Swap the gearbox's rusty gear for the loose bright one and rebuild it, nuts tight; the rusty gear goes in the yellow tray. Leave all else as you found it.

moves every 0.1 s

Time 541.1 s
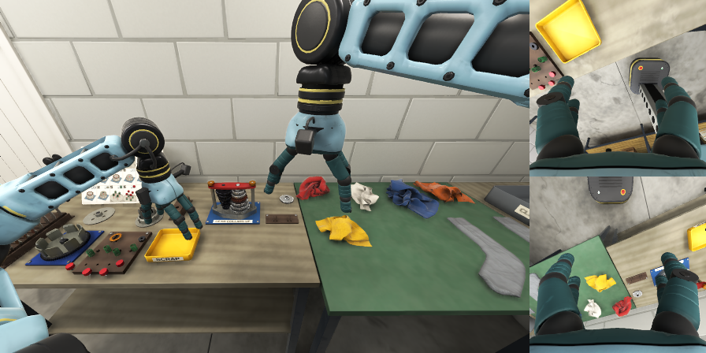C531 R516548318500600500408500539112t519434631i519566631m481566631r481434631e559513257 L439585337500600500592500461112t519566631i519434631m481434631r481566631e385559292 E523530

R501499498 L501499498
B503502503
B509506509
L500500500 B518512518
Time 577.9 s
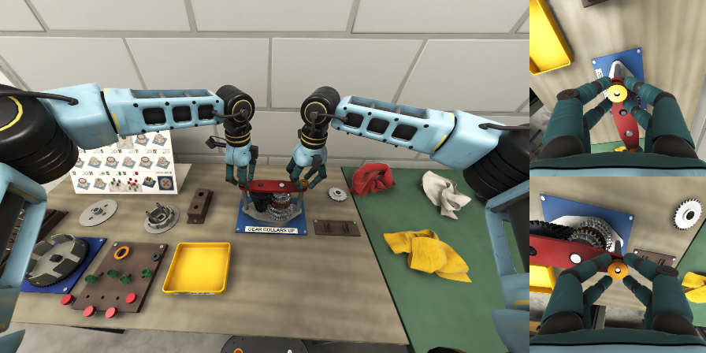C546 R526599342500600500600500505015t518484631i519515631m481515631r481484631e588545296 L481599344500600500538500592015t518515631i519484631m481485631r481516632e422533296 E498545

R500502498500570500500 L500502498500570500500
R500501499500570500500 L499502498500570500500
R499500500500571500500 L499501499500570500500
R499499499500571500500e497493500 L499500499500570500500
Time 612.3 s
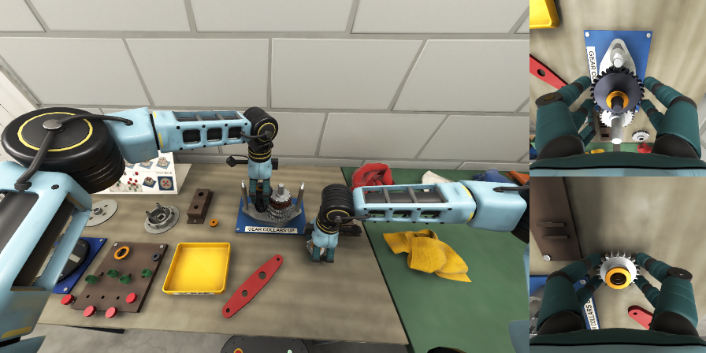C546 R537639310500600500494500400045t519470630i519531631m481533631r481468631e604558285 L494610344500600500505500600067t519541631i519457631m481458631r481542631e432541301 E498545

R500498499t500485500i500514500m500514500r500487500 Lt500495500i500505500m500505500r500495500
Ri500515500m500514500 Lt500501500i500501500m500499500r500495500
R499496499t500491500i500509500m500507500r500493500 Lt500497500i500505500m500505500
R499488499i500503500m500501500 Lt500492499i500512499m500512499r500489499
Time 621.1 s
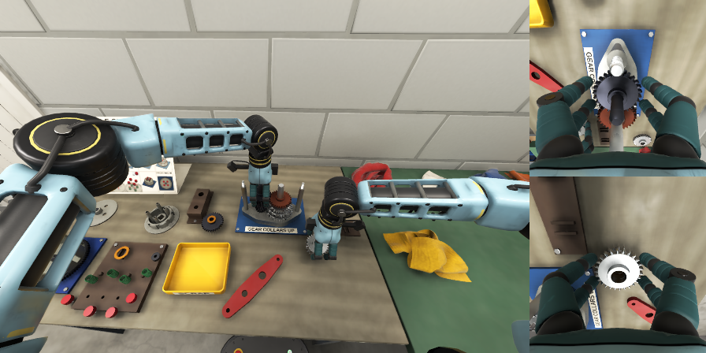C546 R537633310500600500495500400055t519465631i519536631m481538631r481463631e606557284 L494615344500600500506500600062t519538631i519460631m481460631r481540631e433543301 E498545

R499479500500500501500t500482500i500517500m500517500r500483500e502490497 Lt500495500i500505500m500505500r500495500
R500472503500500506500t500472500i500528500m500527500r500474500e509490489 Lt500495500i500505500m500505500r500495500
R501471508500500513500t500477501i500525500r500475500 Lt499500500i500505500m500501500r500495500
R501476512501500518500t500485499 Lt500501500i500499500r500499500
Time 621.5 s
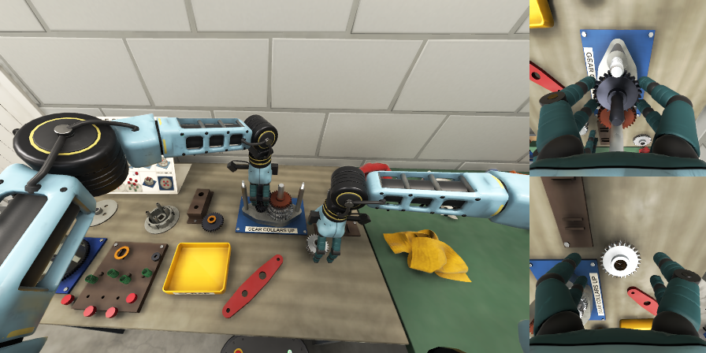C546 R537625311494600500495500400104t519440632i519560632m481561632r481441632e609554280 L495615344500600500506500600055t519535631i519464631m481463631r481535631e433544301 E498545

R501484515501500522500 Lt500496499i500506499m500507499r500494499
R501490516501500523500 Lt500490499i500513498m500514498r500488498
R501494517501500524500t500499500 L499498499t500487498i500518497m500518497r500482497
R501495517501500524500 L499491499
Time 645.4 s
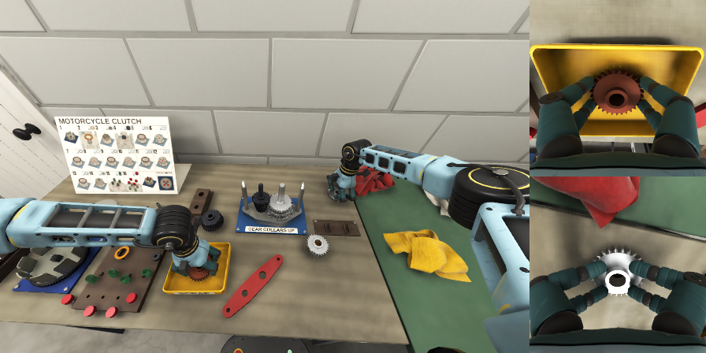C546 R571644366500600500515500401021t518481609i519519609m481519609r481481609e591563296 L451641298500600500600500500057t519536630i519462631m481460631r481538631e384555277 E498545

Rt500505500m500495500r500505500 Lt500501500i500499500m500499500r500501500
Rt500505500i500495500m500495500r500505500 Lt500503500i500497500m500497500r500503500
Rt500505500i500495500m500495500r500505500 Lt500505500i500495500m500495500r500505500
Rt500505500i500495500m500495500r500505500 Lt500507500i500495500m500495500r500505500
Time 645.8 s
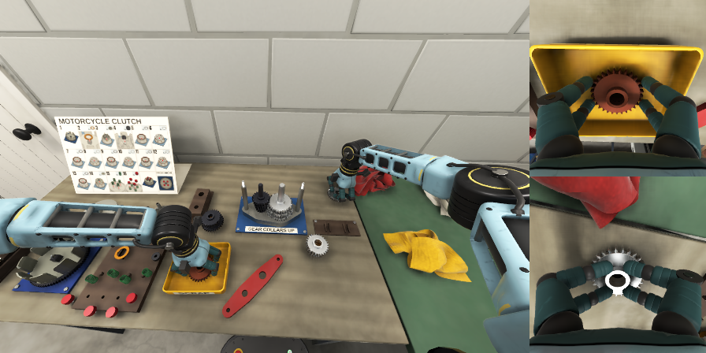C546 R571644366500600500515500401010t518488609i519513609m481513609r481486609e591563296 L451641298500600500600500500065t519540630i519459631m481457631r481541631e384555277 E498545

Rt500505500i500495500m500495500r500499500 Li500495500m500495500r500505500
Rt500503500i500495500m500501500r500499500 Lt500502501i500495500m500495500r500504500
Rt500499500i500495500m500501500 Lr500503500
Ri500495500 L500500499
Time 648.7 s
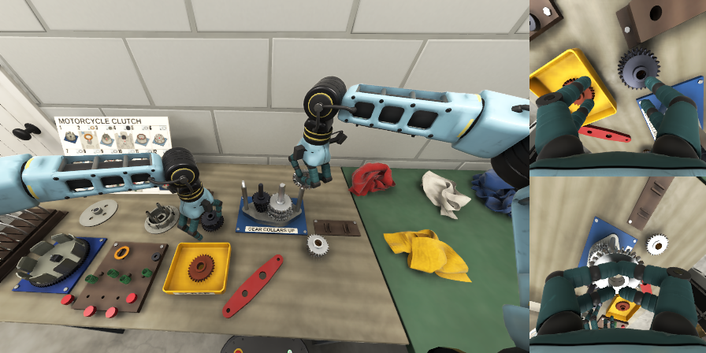C546 R525593336501600501543500410000t519495606i519505608m481509608r481489608e588536293 L452623324500600500545500589071t519543631i519457631m481457631r481543631e391547283 E498545

R452496468499492501500 L501497519501476500500
R464497475 L501497519500476500500
R478498484499497501500 L501497518500476500500
L501496517500478500500
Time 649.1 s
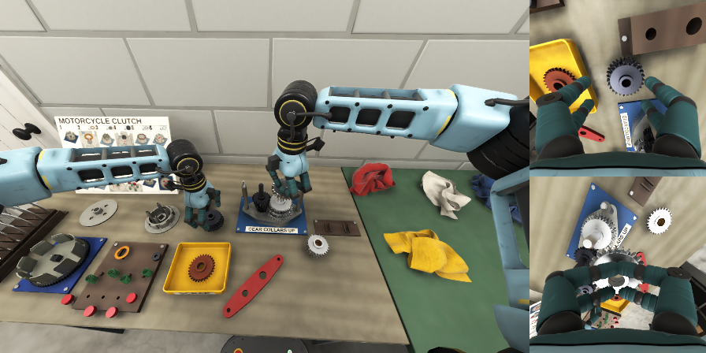C546 R511592328501600500549500413000t519495606i519505608m481509608r481489608e581534296 L453622331500600500518500598071t519543631i519457631m481457631r481543631e394547286 E498545

L501497511501485500500
L501499505
hold
hold
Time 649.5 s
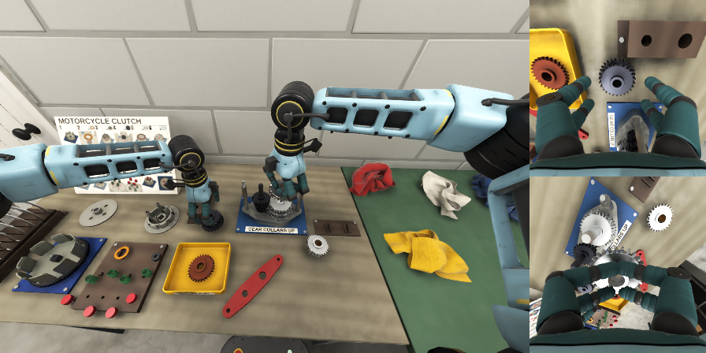C546 R510592327500600500549500413000t519495606i519505608m481509608r481489608e580534297 L453622334500600500505500600071t519543631i519457631m481457631r481543631e395547287 E498545

hold
hold
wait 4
R501501506500499500500 L500507499
R501504514500498500500 L500515499
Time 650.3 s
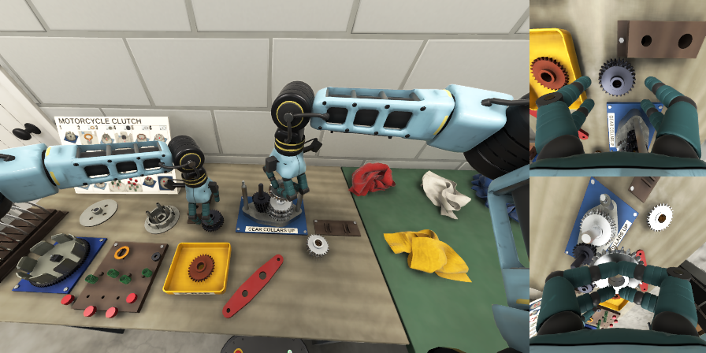C546 R510592328500600500549500413000t519495606i519505608m481509608r481489608e580535297 L453622334500600500505500600071t519543631i519457631m481457631r481543631e395547287 E498545

R502509524500496500500 L500522499
R503512530501495500500 L500523499
R504514531501495500500 L500522499
R503515528501495500500 L500519499
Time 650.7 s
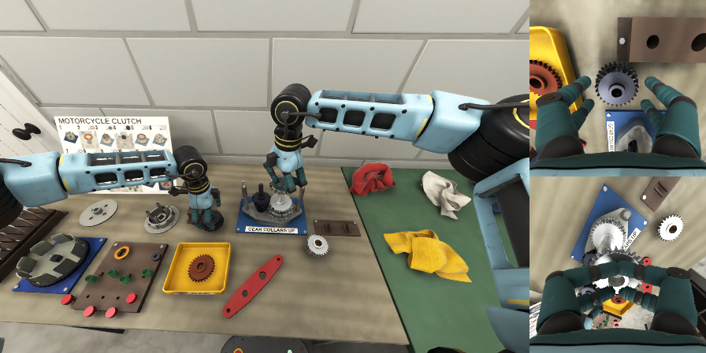C546 R511596337500600500554500416000t519495606i519505608m481509608r481489608e577538299 L452630334500600500505500600071t519543631i519457631m481457631r481543631e396550288 E498545

R503515519 L500512498
R502514511e494506504 L500506498
R501511504e496503502
R500507500
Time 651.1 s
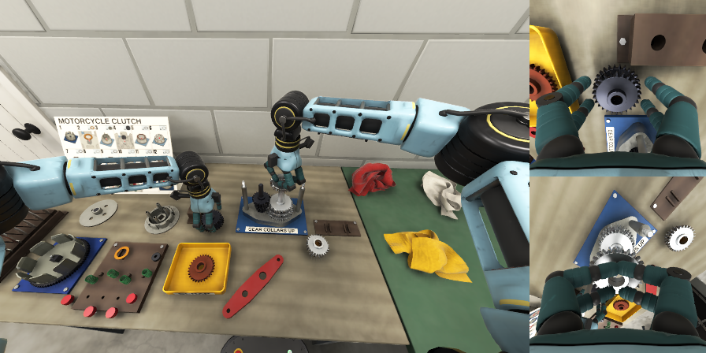C546 R511602342500600500556500417000t519495606i519505608m481509608r481489608e575540300 L452633334500600500505500600071t519543631i519457631m481457631r481543631e396552288 E498545

R500504499
R500503499
R501505499
R501506499
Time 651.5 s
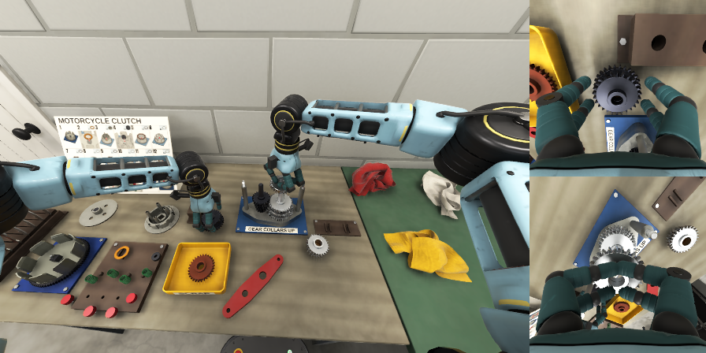C546 R511603342500600500556500417000t519495606i519505608m481509608r481489608e575541300 L452633334500600500505500600071t519543631i519457631m481457631r481543631e396552288 E498545

hold
hold
hold
hold
R500507498500501500500
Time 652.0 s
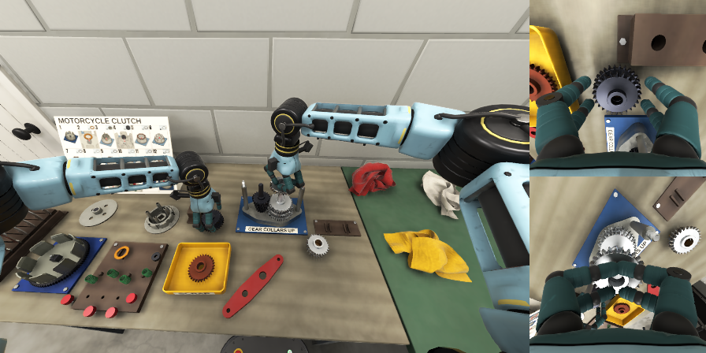C546 R511605342500600500556500417000t519495606i519505608m481509608r481489608e575541301 L452633334500600500505500600071t519543631i519457631m481457631r481543631e396552288 E498545

R500515498500503500500
R500525498500505500500
R499530499500507500500
R499528498500507500500
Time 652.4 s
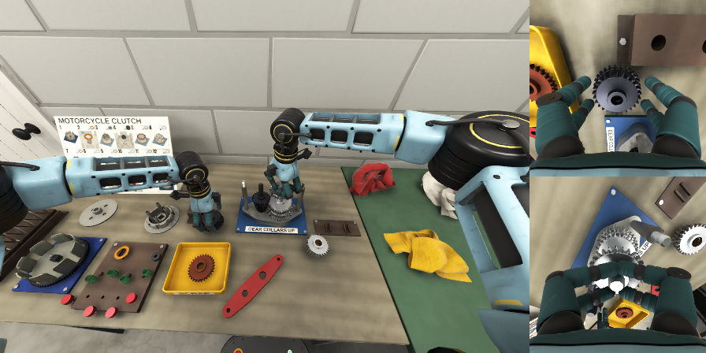C546 R511612342500600500552500415000t519495606i519505608m481509608r481489608e575544301 L452633334500600500505500600071t519543631i519457631m481457631r481543631e396552288 E498545

R500523498500507500500
R500515498501507500500
R500510498501507500500
R500506499500508500500
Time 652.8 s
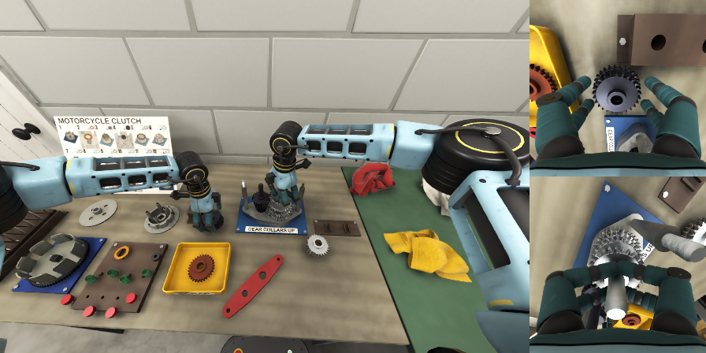C546 R511618342500600500545500411000t519495606i519505608m481509608r481489608e574547302 L452633334500600500505500600071t519543631i519457631m481457631r481543631e396552288 E498545

R500504499500508500500
R500504499500508500500
R500504499500508500500
R500503499500508500500
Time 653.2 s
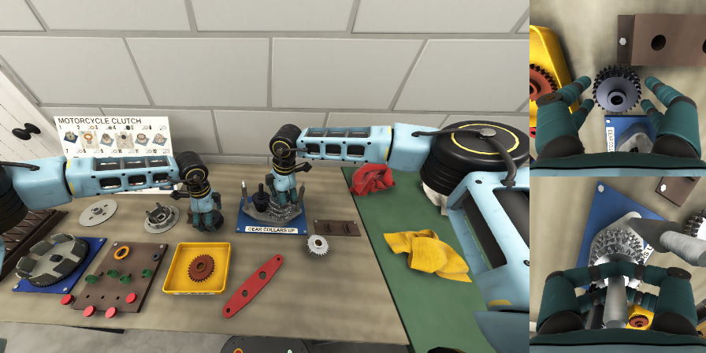C546 R511620342500600500536500407000t519495606i519505608m481509608r481489608e574548302 L452633334500600500505500600071t519543631i519457631m481457631r481543631e396552288 E498545

R500503499500508500500
hold
hold
R500501498500501500500
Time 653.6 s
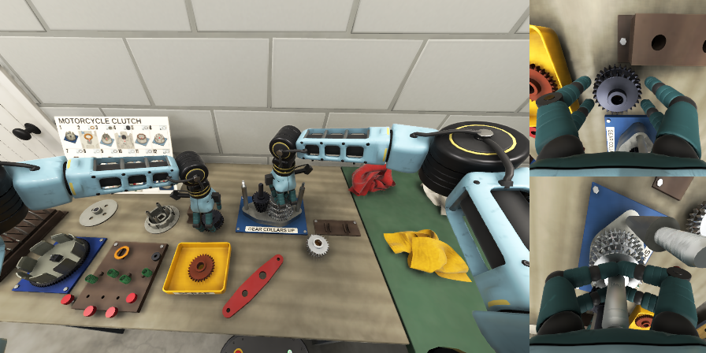C546 R511621343500600500530500405000t519495606i519505608m481509609r481489608e574548303 L452633334500600500505500600071t519543631i519457631m481457631r481543631e396552289 E498545

hold
hold
hold
Rt500506496i500487488m500486487r500515487
R500500499t500499500i500497495m500495494r500507494
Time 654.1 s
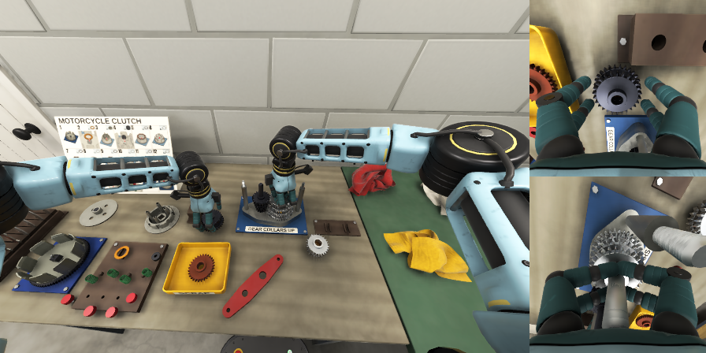C546 R511621342500600500529500404000t519495606i519505608m481509609r481489608e574548303 L452633334500600500505500600071t519543631i519457631m481457631r481543631e396552289 E498545

R500499499t500490503i500509500m500506499r500496499
Rt500487504i500513502m500510501r500492501
R500498499t500486504m500511502r500492501
R501497499t500490503r500493502
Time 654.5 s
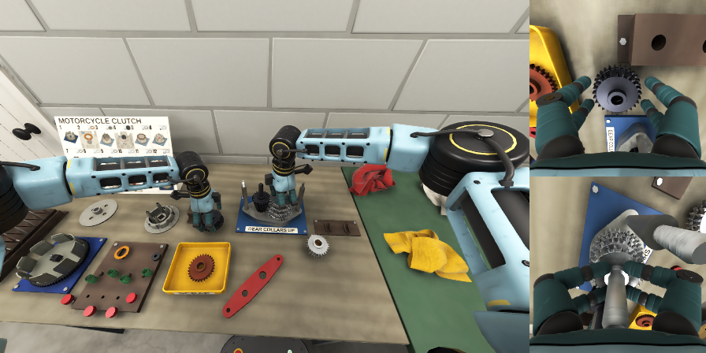C546 R511621342500600500529500404016t519483609i519515609m481516609r481483608e574548303 L452633334500600500505500600071t519543631i519457631m481457631r481543631e396552289 E498545

R501488499t500497501m500503501r500497501
R501477499t500501500r500499500 L501499499
R500464499i500501500r500501500
R500453498m500499500
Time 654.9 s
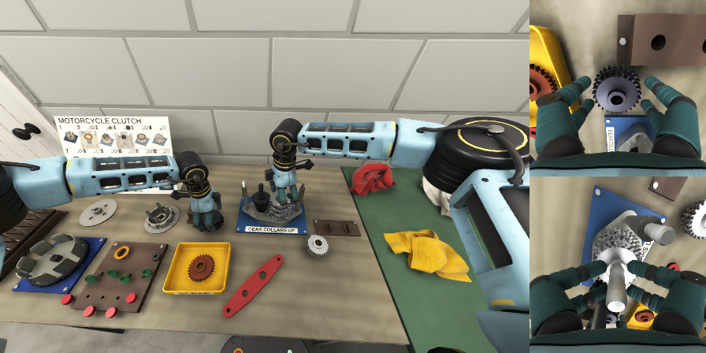C546 R511615342500600500529500404021t519481610i519518609m481519609r481481609e575545302 L452633334500600500505500600071t519543631i519457631m481457631r481543631e396552288 E498545

R500447498
R500446498e498476494
R501453499
R501463499
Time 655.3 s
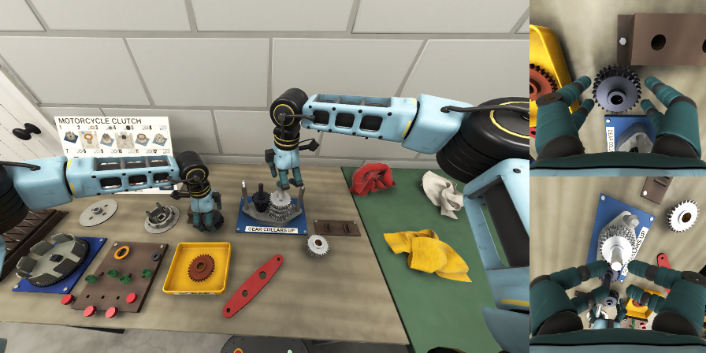C546 R511598342500600500529500404021t519481609i519519609m481518609r481482609e575538300 L452633334500600500505500600071t519543631i519457631m481457631r481543631e396552289 E498545

R501477499
R500489499
hold
hold
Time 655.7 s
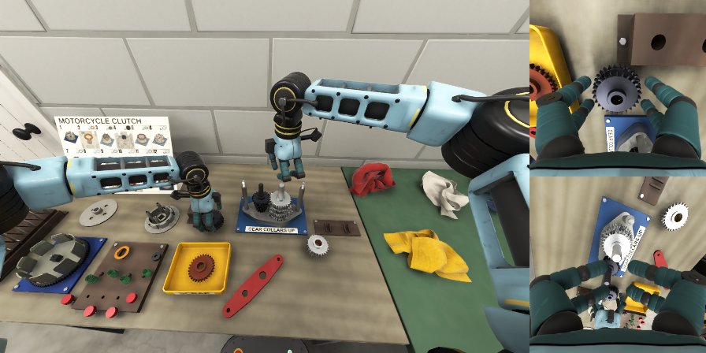C546 R511592342500600500529500404021t519481609i519519609m481518609r481482609e574536299 L452633334500600500505500600071t519543631i519457631m481457631r481543631e396552289 E498545

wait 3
R501500499
hold
hold
Rt500498502i500502502m500502502r500498502
Rt500489513i500511513m500512513r500488513
Rt500473520i500529521m500529521r500471521
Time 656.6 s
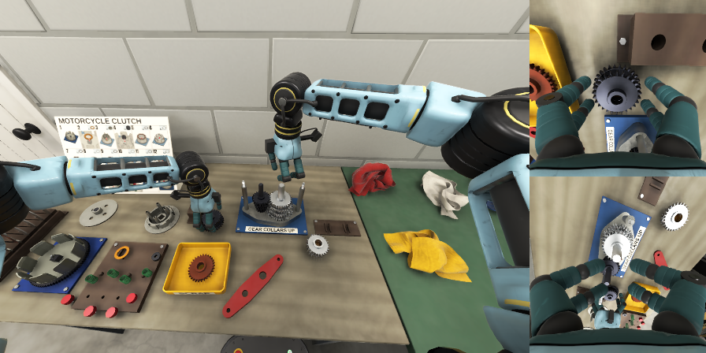C546 R511592342500600500529500404034t519475618i519524617m481524617r481476616e574536299 L452633334500600500505500600071t519543631i519457631m481457631r481543631e396552289 E498545

Rt500463518i500540519m500540519r500460519
Rt500465509i500535510m500535510r500465511
Ri500522502m500522502
Ri500511499m500511499r500489499
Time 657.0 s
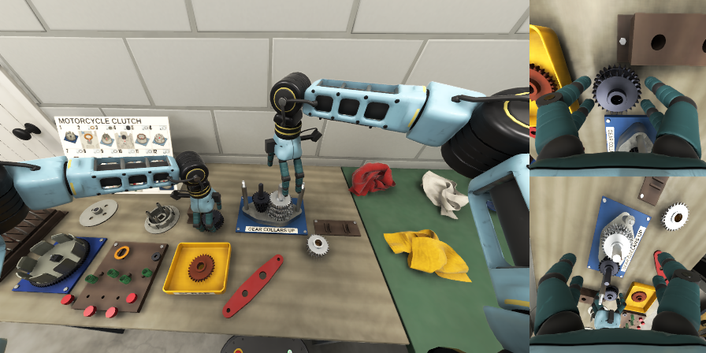C546 R511592342500600500529500404111t519436631i519563631m481563631r481437632e574536299 L452633334500600500505500600071t519543631i519457631m481457631r481543631e396552289 E498545

Rr500495499
Rt500499500i500502500
R504500494500501500500t500512500i500487500m500487500r500512500 Lt500496500i500505500m500504500r500495500
R511501487500503500500t500512500i500487500r500512500
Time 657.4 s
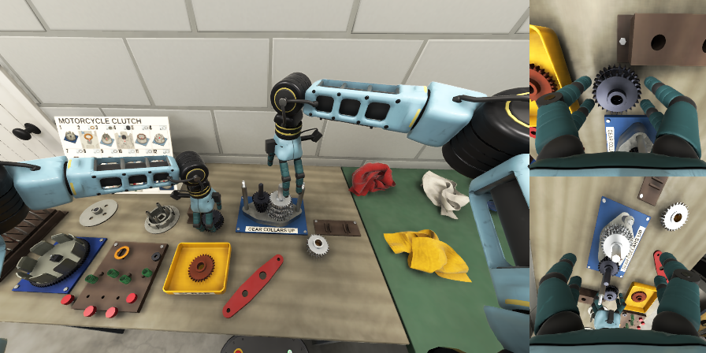C546 R511592342500600500529500404103t519441632i519560632m481560631r481440632e575536299 L452633334500600500505500600067t519542631i519459631m481458631r481541631e396552289 E498545

R521502475500506500500t500510499i500488500m500488500r500511500 Lt500496500m500504500r500495500
R533503462500509501500t500510499i500489499m500489499r500510499 Lt500496500i500505500m500505500r500495500
R540507452500511500500t500511500i500490500m500490500r500511500 Lt500496500i500505500r500495500
R544513448500512500500t500503500i500495500m500495500r500504500 Lt500495500i500505500m500505500r500495500
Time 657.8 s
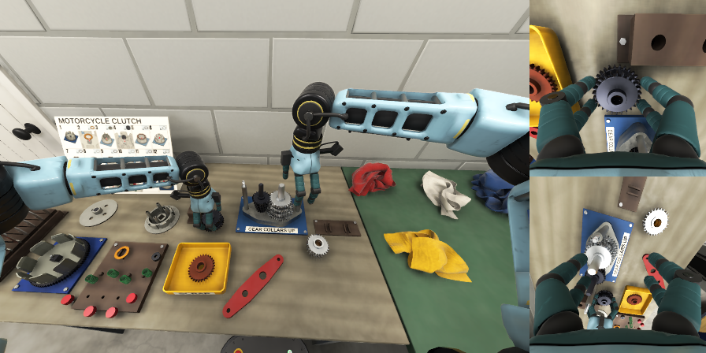C546 R521594330500600501519501402077t519454631i519547631m481546631r481453631e587535294 L452633334500600500505500600057t519537631i519463631m481462631r481536631e396552289 E498545

R541524450499512500500t500507500i500489500m500488500r500511500 Lt500495500i500500499m500499500r500495500
R535538457499512500500t500501500i500498500m500498500r500501500 Lt500495500i500499500m500499500r500501500
R529550464499512500500t500506500i500492500m500492500r500508500e529519482 Lt500498499i500505499m500505499r500496499
R524558470499512499500t500501500i500501500m500502500r500499500 Lt500495498i500514498m500514498r500489498
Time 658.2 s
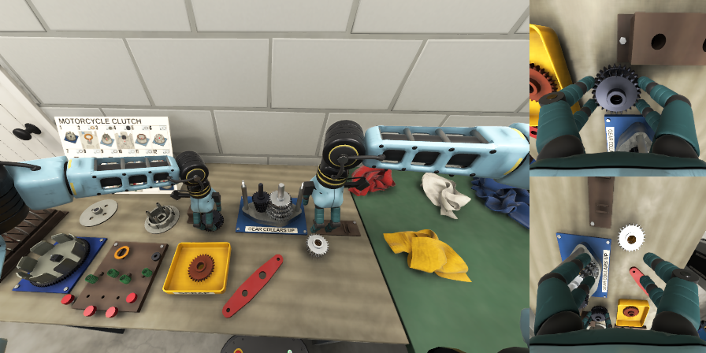C546 R533607316500600501505501400067t519458631i519541631m481540631r481458631e601540285 L452633334500600500505500600055t519534631i519463631m481463631r481534631e396552289 E498545

R518554476499511500500 Lt500491498i500520497m500520497r500483497
R514543481499509500500t500499500i500503500r500498500 Lt500489498i500519497r500483497
R509528487500506500500t500499500 L500495499
R505515493 L500488499i500517497m500516497r500483497
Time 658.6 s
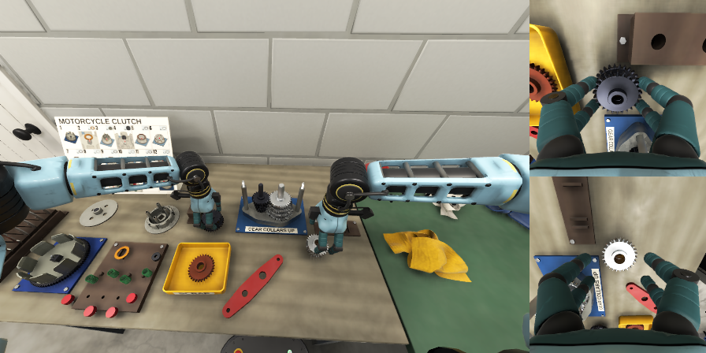C546 R537621310500600500495500400069t519457631i519543631m481543631r481457631e606546282 L452633334500600500505500600052t519534631i519466631m481466631r481534631e396552289 E498545

L501478499500501500500
L502469498500502500500e501484498
L507459498500505500500e503482499
L514450497500509500500e506479500
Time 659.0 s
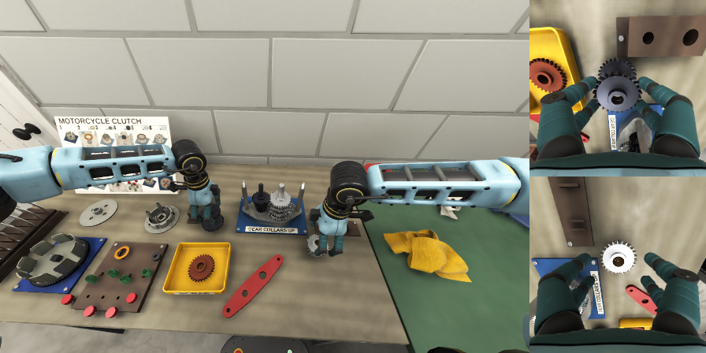C546 R538622310500600500495500400070t519457631i519543631m481543631r481457631e606547282 L454623334500600500509500600052t519534631i519466631m481466631r481534631e396548288 E498545

L520443497500513500500
L524439496500516500500
L529441495500518500500
L535445494500519500500
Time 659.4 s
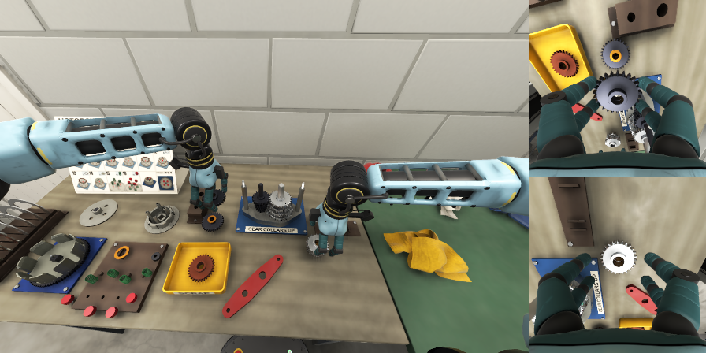C546 R537622310500600500495500400070t519457631i519543631m481543631r481457631e606547282 L462603333500600501527499596052t519534630i519466631m481466631r481534631e399540288 E498545

L544456494500519500500
L553469493500519500500
R500500499 L559482492500518500500
L562489491500517500500e549494519
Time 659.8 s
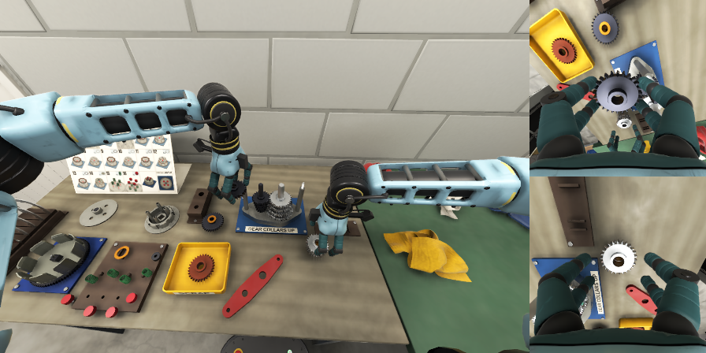C546 R537622310500600501495501400070t519457631i519543631m481543631r481457631e606547282 L479593331500600500547500588052t519534630i519466631m481466631r481534631e410535293 E498545

L555493492500515500500e545495515
L543495493500511500500e537496510
L528497495500507499500
L514498497500504499500
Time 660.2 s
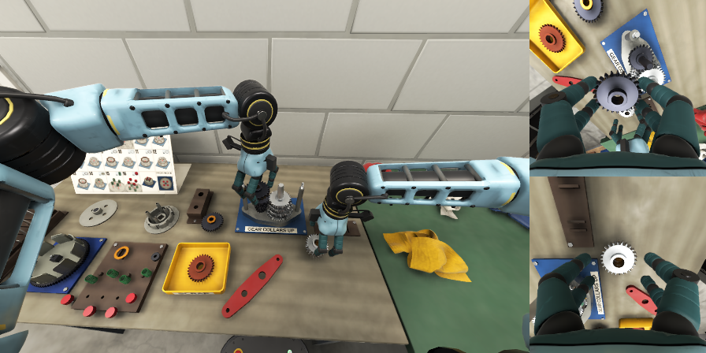C546 R537622310500600501495500400070t519457631i519543631m481543631r481457631e605547282 L493592329499600500558500582052t519534630i519466631m481466631r481534631e423534297 E498545

hold
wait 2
L499499498
hold
hold
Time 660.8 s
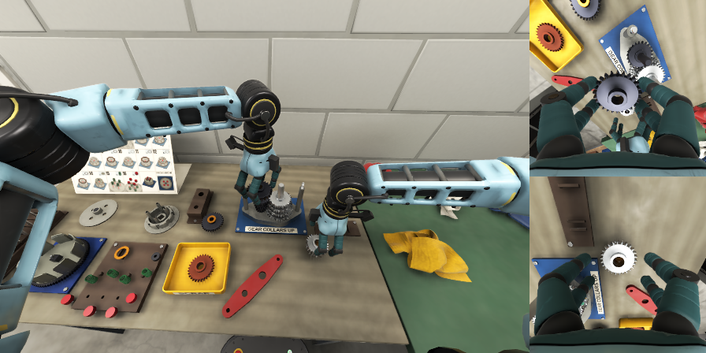C546 R537622310500600501495500400070t519457631i519543631m481543631r481457631e606547282 L494592329500600500558500581052t519534630i519466631m481466631r481534631e424534297 E498545

hold
R498499499 L499499499
hold
hold
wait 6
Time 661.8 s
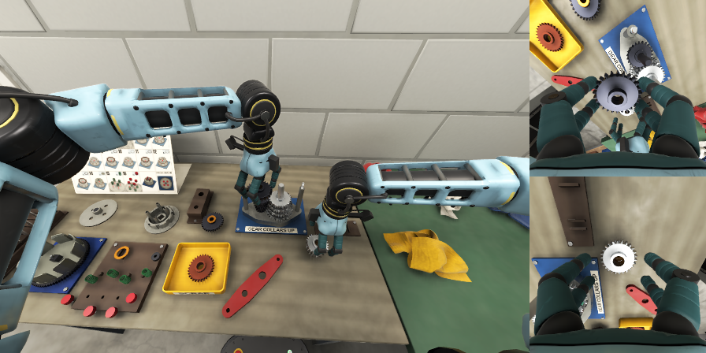C546 R537622310500600501495500400070t519457631i519543631m481543631r481457631e606547282 L494592329500600500558500581052t519534630i519466631m481466631r481534631e424534297 E498545

R499507498 L499501506500495500500
R498514497 L499503515501489500500
R498521497 L499505523501483500500
R498523498 L500507528501480500500
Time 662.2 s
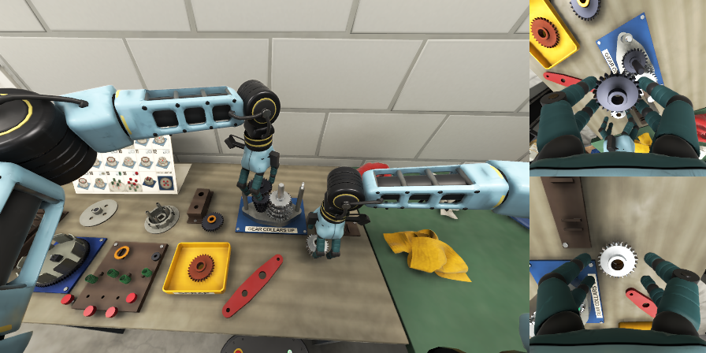C546 R537627310500600500495500400070t519457631i519543631m481543631r481457631e605548283 L494593334500600500548500588052t519534630i519466631m481466631r481534631e426535298 E498545

R499522499e494505507 L500508529500479500500
R499519499 L500510528500480500500
R499513498500500500500 L499512521501484500500
L499514512501490500500
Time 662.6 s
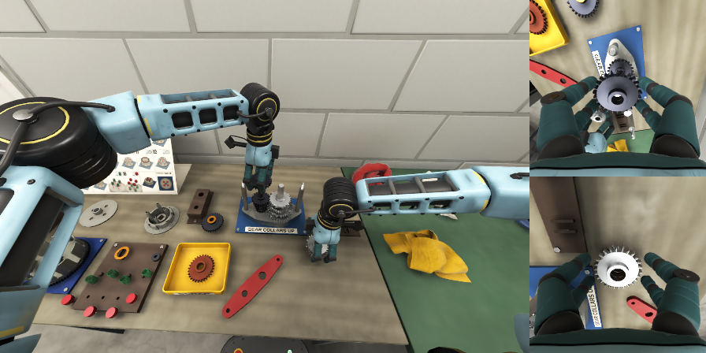C546 R536633310500600500495500400070t519457631i519543631m481543631r481457631e603550285 L494598343500600500528500596052t519534630i519466631m481466631r481534631e431538299 E498545

L499512505
L499508500
L499504499
R500499499 L499503499
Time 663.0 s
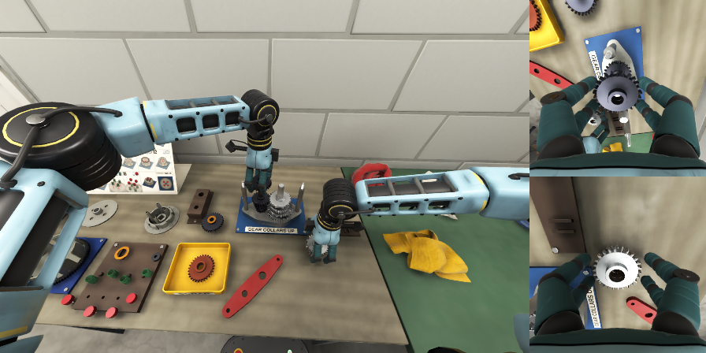C546 R536634309500600500495500400070t519457631i519543631m481543631r481457631e603550285 L494601344500600500525500597052t519534630i519466631m481466631r481534631e432540300 E498545

L499504499
L499505499
hold
hold
